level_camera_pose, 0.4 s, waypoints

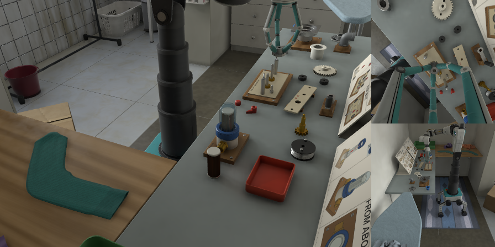R 274 431 1045, 1 100 0, -1 0 -100, 16, tips 0 -11 198, 15 8 199, -13 7 199. Base. Camera 1377, -3 56 83, 100 5 0
R569608511501600500499500400016t500500500i500500500m500500500 B500500500

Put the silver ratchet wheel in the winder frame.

R559611498500600500505500400001t500511496i481490493m517493493
